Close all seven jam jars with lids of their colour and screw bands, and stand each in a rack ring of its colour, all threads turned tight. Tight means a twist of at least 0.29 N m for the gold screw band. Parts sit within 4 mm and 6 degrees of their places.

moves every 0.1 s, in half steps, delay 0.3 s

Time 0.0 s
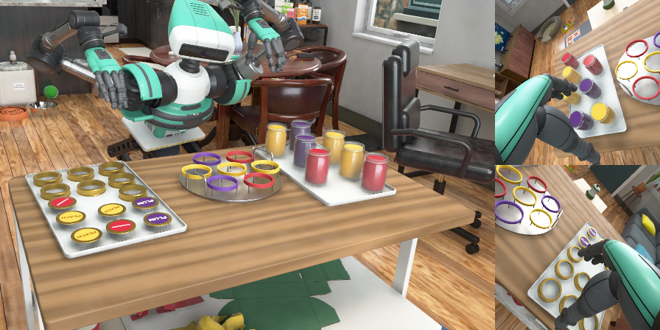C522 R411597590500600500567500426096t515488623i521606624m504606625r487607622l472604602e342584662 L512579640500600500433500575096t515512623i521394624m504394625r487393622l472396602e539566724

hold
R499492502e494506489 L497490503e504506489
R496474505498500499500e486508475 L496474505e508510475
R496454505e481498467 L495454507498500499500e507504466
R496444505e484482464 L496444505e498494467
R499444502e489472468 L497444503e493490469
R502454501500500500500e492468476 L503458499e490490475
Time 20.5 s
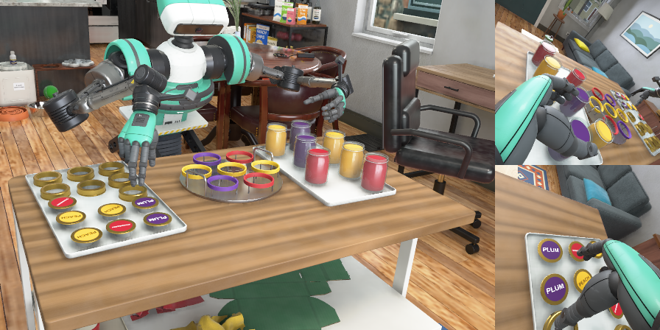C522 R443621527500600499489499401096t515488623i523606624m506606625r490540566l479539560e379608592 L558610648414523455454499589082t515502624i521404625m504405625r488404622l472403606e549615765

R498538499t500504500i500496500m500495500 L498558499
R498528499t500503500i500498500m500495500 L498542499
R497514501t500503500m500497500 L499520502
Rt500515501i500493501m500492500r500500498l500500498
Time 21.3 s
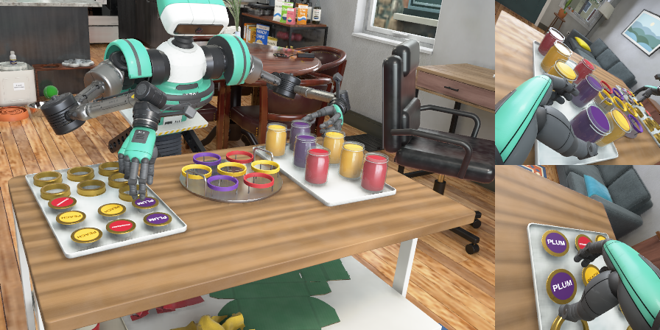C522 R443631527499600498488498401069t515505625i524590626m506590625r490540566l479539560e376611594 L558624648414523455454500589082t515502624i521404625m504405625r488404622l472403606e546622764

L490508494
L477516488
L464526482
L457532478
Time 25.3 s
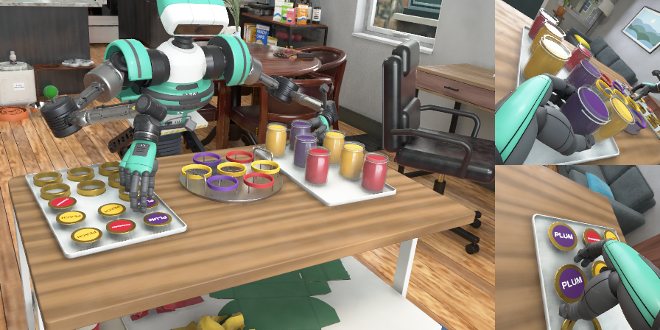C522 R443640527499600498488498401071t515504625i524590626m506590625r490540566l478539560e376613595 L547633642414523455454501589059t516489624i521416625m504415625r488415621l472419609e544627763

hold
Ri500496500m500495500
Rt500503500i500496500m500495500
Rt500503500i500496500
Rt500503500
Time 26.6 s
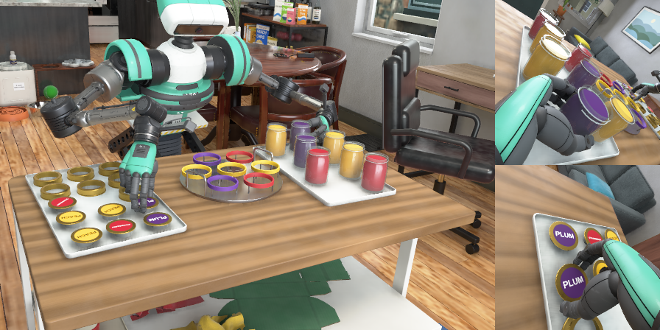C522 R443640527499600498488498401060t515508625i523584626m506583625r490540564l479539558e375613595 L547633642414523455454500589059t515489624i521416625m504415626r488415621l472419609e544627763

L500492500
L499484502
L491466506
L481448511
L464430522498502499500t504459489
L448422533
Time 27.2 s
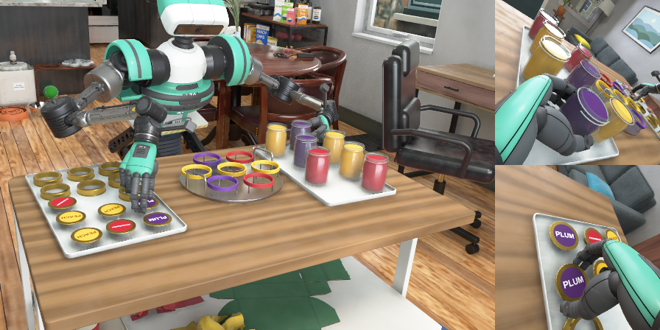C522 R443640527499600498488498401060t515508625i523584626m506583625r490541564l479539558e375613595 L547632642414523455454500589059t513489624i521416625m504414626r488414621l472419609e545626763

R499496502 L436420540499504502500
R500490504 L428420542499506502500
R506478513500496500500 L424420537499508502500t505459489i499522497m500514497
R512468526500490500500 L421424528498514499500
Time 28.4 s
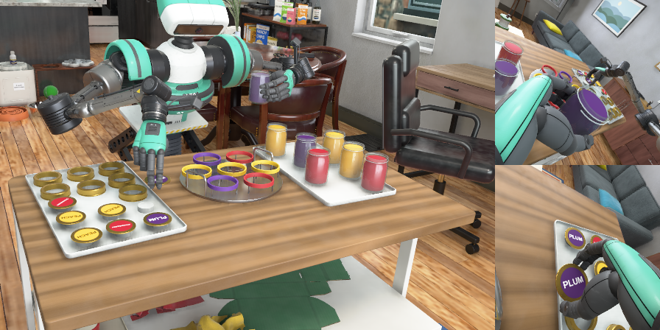C522 R449630539500600498504498400060t515508625i523584626m506583625r490541564l479539558e374611595 L511597653406523475474501597059t514489624i520416625m504414625r487415621l472419609e548605771

R506490516501496498500 L492490495500504500500e503474495
R506492516500494500500 L493490496e505516492
R508492514500494500500 L485490493499506502500e510538480
R508486514500494500500 L477490492500510500500e513534475
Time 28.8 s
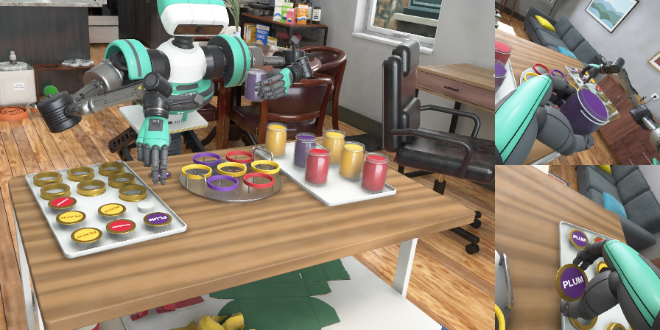C522 R451628542500600499507499400060t515508625i523584626m506583625r490541564l479539558e373610595 L508595652405523480480501598059t514489624i520416625m504414625r487415621l472419609e550596769

R506492516500494500500 L477492492500510500500t505459489r500506500
R506492516500494500500 L481490493500508500500
R516480534500488500500 L464480486500514500500
R530462564500476500500 L432468473500528500500
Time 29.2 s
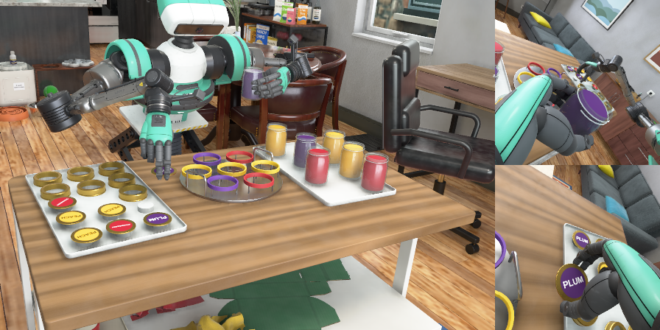C522 R452626545500600498511498401060t515508625i523584626m506583625r490541564l479539558e373610595 L505594651404522484483501599059t514489624i520416625m504414625r487415621l472419609e552600766

R540452587500468500500 L414472464500530500500
R542452593500466500500 L422490462500520500500
R545460597501466498500 L449526468500500500500
R547468601501466498500 L479562473498480499500
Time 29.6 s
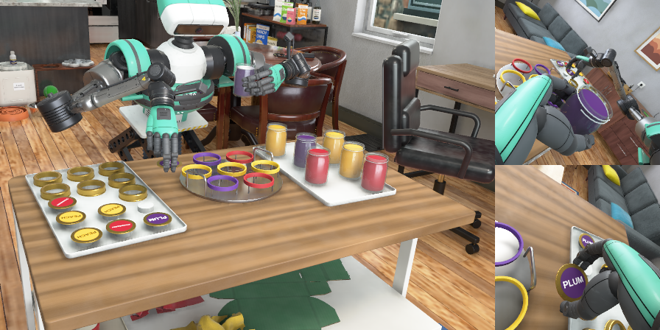C522 R455622552500600498520498402060t515508625i523584626m506583625r490541564l479539558e374609595 L497590648403522495495501600059t516489624i520416625m504415625r487415622l472419609e556611753

R548482604502466501500e538502489 L503592473498462499500
R549492605502466501500e534490488 L514606474498454499500t502459489r501506500
R544498595502468501500e529486488 L514598478500456500500
R535500579501474498500e530492490 L511582483501464498500
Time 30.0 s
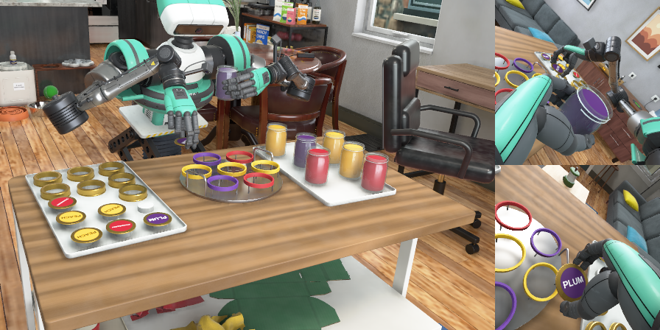C522 R464615571501600498543498410060t515508625i523584626m506583625r490541564l479539558e380610592 L486595641403523499499501600059t516489624i520415625m504415625r487415622l472419609e557617741

R529500566501478498500e527492491 L510570485501470498500
R531498567501478498500e529486492 L509566487498472499500e489518514
R538498581502472501500e546490491 L506570490500474500500e473552516
R545498597502468501500e556484490 L505568492500478500500
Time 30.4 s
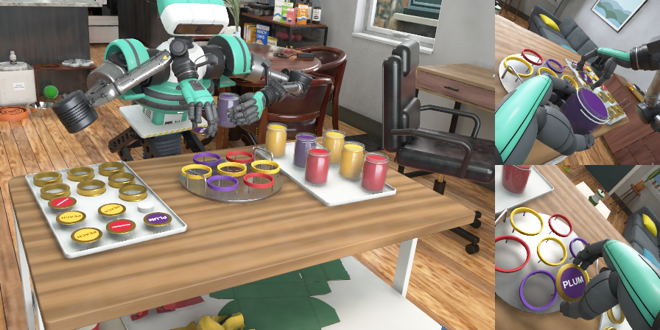C522 R473614590500600498561498421060t515508625i523584626m506583625r490541564l479539558e386608590 L488614635407522472471501596059t516489624i520416625m504415625r487415622l472419609e555616751

R548500604500466500500e565482491 L506558494
R546498603500468500500e573486494 L502540497
R543500596501468498500 L500522500501498498500t501459489
R539498584501472498500 L500510500
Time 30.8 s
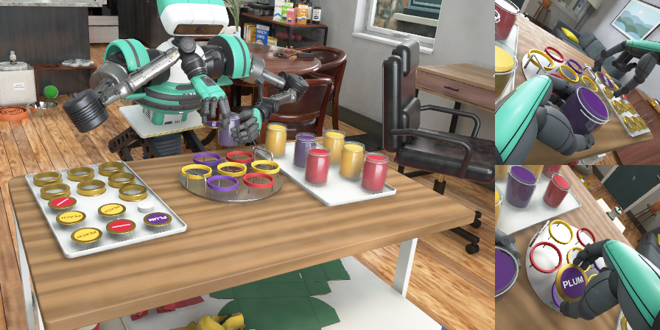C522 R481614606500600499575499434060t515508625i523584626m506583625r490541564l479539558e395606588 L490627632413522456455501589059t516489624i520416625m504415625r487415622l472419609e551623754

R528500560501480498500e544484502
R517498537500488500500e520472498
R506500516e504480498 L502500501
hold
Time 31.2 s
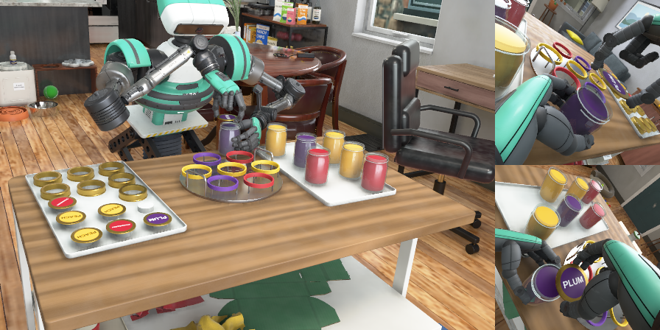C522 R490614625501600498587498451060t515508625i523584626m506583625r490541564l479539558e410604588 L490633631414522454453501588059t515489624i520416625m504415625r487415622l472419609e549627754

hold
hold
R499502497
R498508496
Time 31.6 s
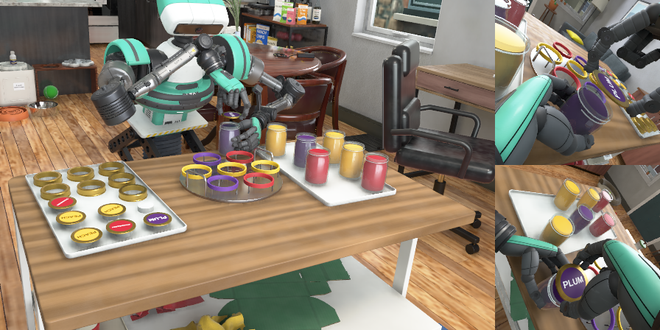C522 R492614630501600498590498456060t515508625i523584626m506583625r490541564l479539558e413600588 L490633631414522454453501588059t515489624i521416625m504415625r487415622l472419609e549627754

R495518497
R495526497
R497528498
R498524499
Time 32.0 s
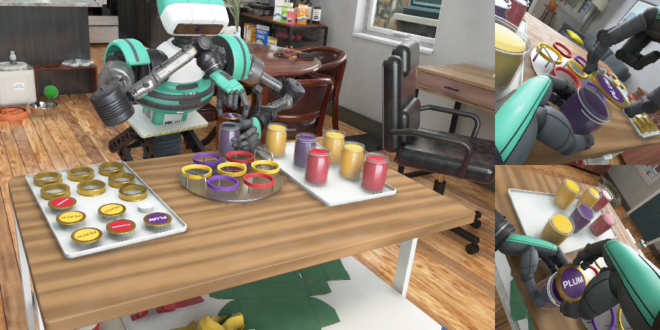C522 R492615630501600499590498456060t515508625i523584626m506583625r490541564l479539558e412601588 L490633631414523454453501588059t515489624i521416625m504415625r487415622l472419609e549627754

R500516500
R500510500t500501500
hold
Rt500499500i500501500m500501500
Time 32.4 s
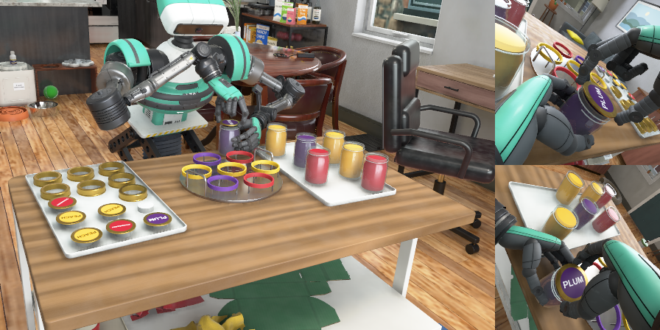C522 R491621630501600499590498456060t515508625i523584626m506583625r490541564l479539558e409603588 L490633631414523454453501588059t515489624i521416625m504415625r487415622l472419609e549627754

Rt500498500i500502500m500502500
Rt500498500i500503500m500503500
Rt500497500i500504500m500504500
Rt500497500i500505500m500506500r500500501l500500501
Rr500500502
Rl500500502
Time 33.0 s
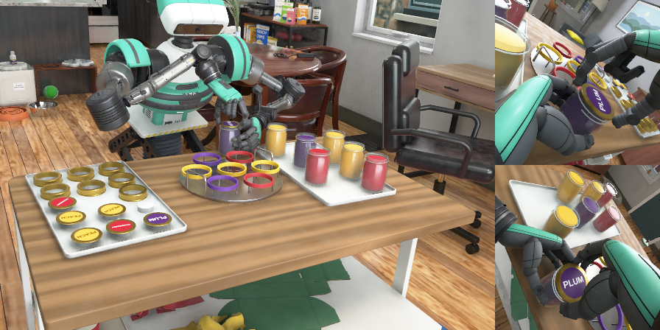C522 R491621630501600499590498456064t515506625i523586626m506586625r490541564l479539558e409604588 L490633632414523454453501588059t515489624i521416625m504415625r487415622l472419609e549627754

hold
hold
R500494500
R498488496t500496500i500503500m500503500
R488484481 L500500500
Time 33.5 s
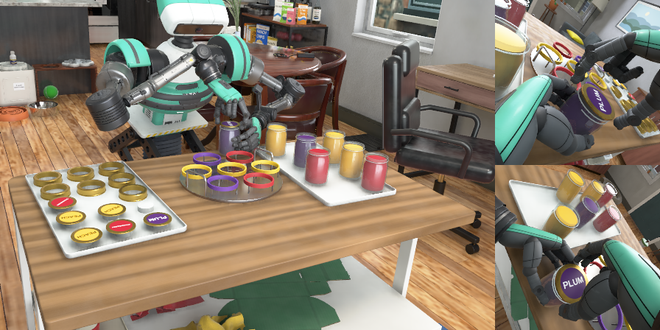C522 R491621629501600499590498456072t515504625i523590626m506591625r490541566l479539560e409604588 L490633632414523454453501588059t515489624i521416625m504415625r487415622l472419609e549627754

R476484463
R459494438500498500500
R444506420
R436514407500498500500
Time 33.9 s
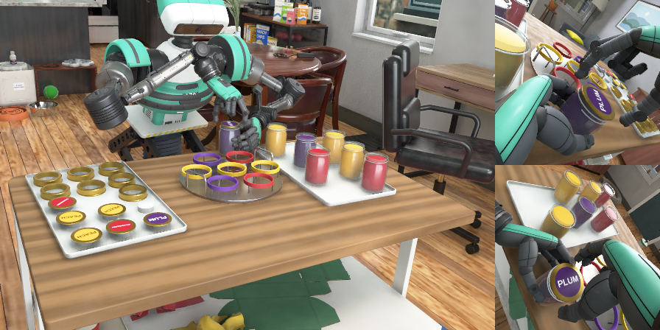C522 R490619627501600498590498456078t515500625i523593626m506593625r490541566l479539560e407603588 L490633631414522454453501588059t515489624i521416625m504415625r487415622l472419609e549627754

R432516402500498500500
R431518399500498500500
R431520399500498500500
R433520400500498500500
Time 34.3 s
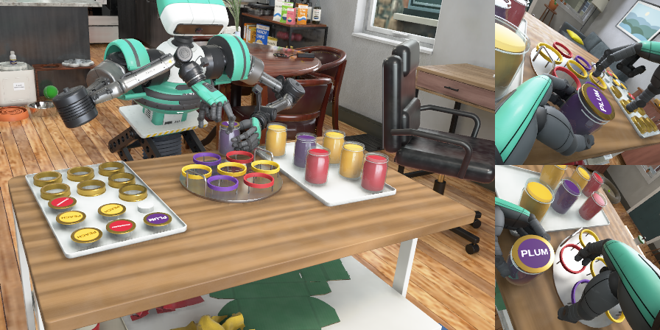C522 R478620611501600498590498457079t515499625i523593626m506594625r490541566l479539560e386604589 L490633631414523454453501588059t515489624i521416625m504415625r487415622l472419609e549627754

R433518400500498500500
R433518400500498500500
R431518399500498500500
R431520399500498500500
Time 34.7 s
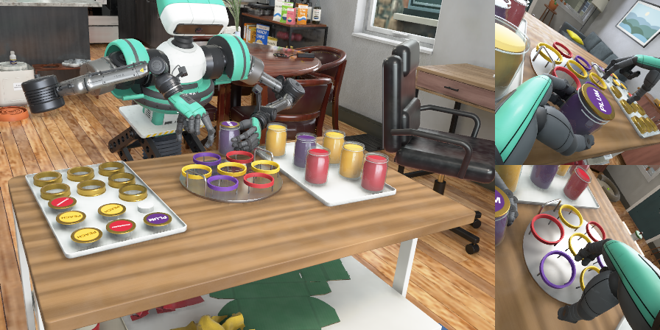C522 R465624591501600499591498459079t515499625i523593626m506594625r490541566l479539560e362599599 L490633631414523454453501588059t515489624i521416625m504415625r487415622l472419609e549627754

R433520400500498500500
R433520400499498502500
R432520402499498502500
R438518408
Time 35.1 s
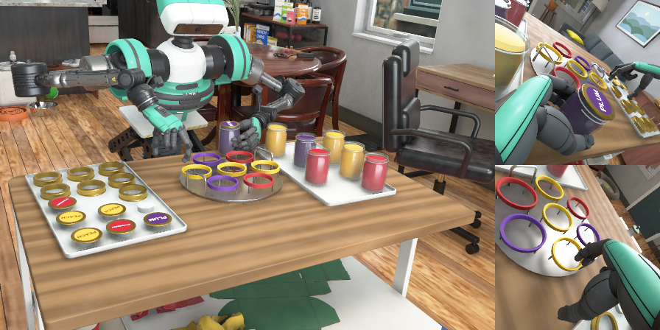C522 R451628571502600499592498461079t515499625i523593626m506594625r490541566l479539560e350592609 L490633631414523454453501588059t515489624i521416625m504415625r487415622l472419609e549627754

R443516419500498500500
R458512440
R473506461499498502500
R488502481
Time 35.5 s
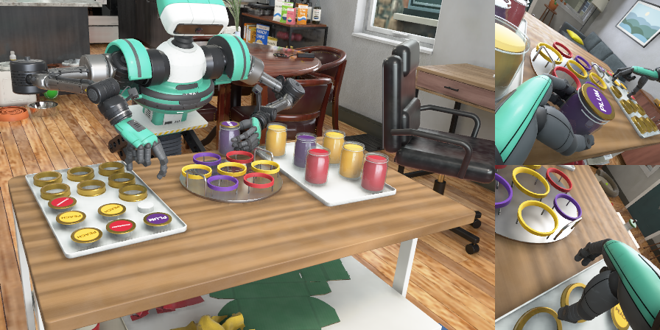C522 R438632551502600499592498462079t515499625i523593626m506594625r490541566l479539560e349590611 L490633631414523454453501588059t515489624i521416625m504415625r487415622l472419609e549627754

hold
hold
hold
hold
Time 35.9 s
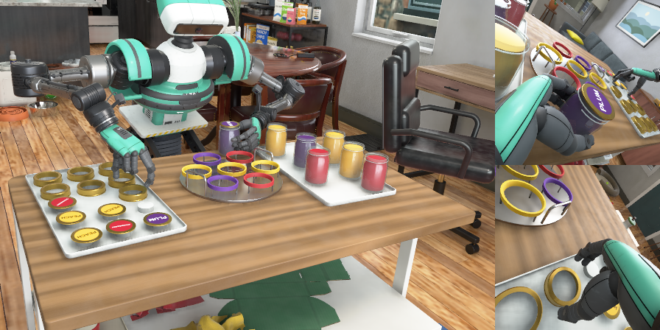C522 R433633544501600499593498463079t515499625i523593626m506594625r490541566l479539560e350591609 L490633631414523454453501588059t515489624i521416625m504415625r487415622l472419609e549627754

R502504501
R502512501 Lt500459489i500523497
R502524501
R500530500498500499500
R500532500
R499526502
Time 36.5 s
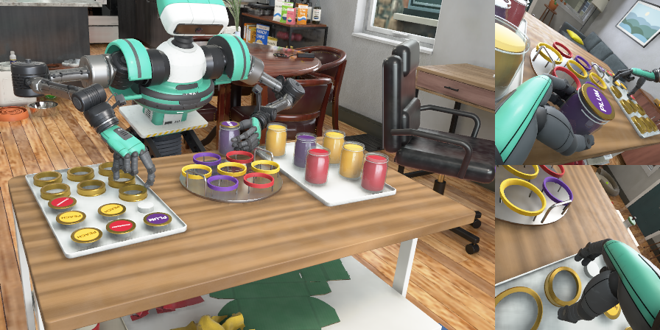C522 R433634544501600499593499463079t515499625i523593626m506594625r490541566l479539560e350592609 L490633631414523454453501588059t515489624i521416625m504415625r487415622l472419609e549627754

R502518501
R500510500
hold
hold
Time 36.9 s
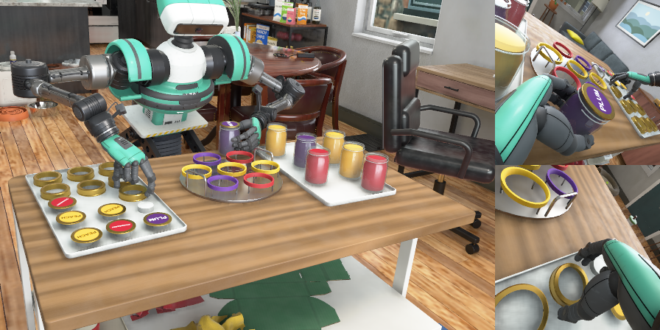C522 R433640544502600498593498463079t515499625i523593626m506594625r490541566l479539560e349592610 L490633631414523454453501588059t515489624i521416626m504414625r488415622l472419609e549627754

Rt500502500i500498500m500497500
Rt500507500i500493500m500492500
Rt500511500i500490500m500490500
Rt500502500i500499500m500499500
Rt500506500i500499500m500498499r500500499l500500498
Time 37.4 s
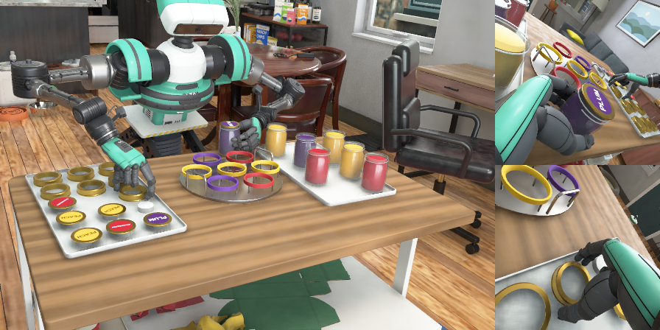C522 R433641544502600498593498463078t515500625i523593626m506593625r490541566l479539560e349592610 L490633631414523454453501588059t515489624i521416626m504414625r488415622l472419609e549627754

Rt501511500i500497500m500496499r500500497
Rt501512500i500494500m500494499l501500497
Rt500513500i500493500m500493500r500500497
Ri500492500m500492500r500500497l501501498
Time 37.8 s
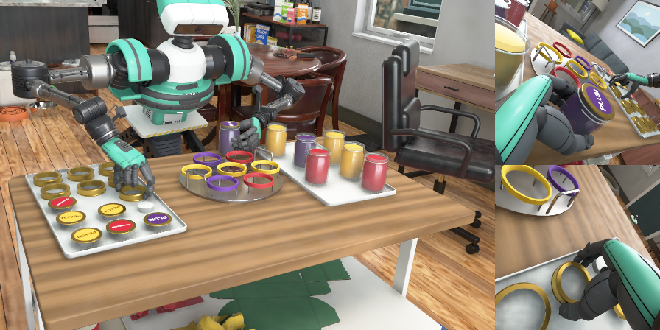C522 R433641544502600498593498463068t515505625i523588626m506588625r490541566l479539559e349592610 L490633631414523454453501588059t515489624i521416626m504414625r488415622l472419609e549627754

Rl500500498
Ri499493500m500493499r500500497l500500498
Rl500500498
R501494503r500501497l500501498
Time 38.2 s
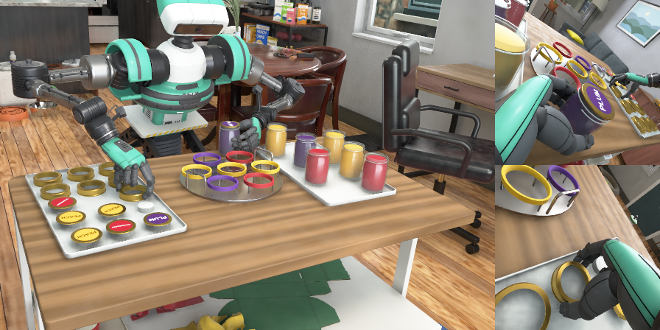C522 R433641544502600498593498463065t515506625i524587626m506587625r490541562l479540556e349592610 L490633631414523454453501588059t515489624i521416626m504414625r488415622l472419609e549627754

R501488503
R506476509500490500500t501514499r500501498l500501498
R513464520500476500500
R527456539500456500500r499501498
